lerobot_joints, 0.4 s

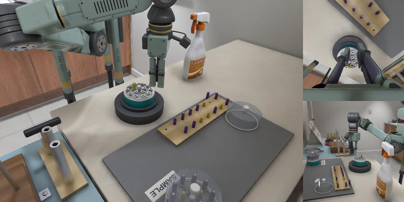R joints 42 112 -67 114 -60 101 25, 584 146 145, 0 0 -100, 82 -57 0, 20. Torso joints 617. Base. Camera 1065 -94 456, -73 34 -60, 40 92 2
{"j1.pos": 41.5, "j2.pos": 111.7, "j3.pos": -66.7, "j4.pos": 114.2, "j5.pos": -60.1, "j6.pos": 100.6, "j7.pos": 25.0, "grip.pos": 17, "t1.pos": 616.8, "forward.pos": 0.0, "left.pos": 0.0, "turn_left.pos": 0.0}

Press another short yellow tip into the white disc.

{"j1.pos": 27.6, "j2.pos": 107.9, "j3.pos": -76.2, "j4.pos": 100.7, "j5.pos": -69.7, "j6.pos": 99.3, "j7.pos": 6.8, "grip.pos": 17, "t1.pos": 616.9, "forward.pos": 0.0, "left.pos": 0.0, "turn_left.pos": 0.0}
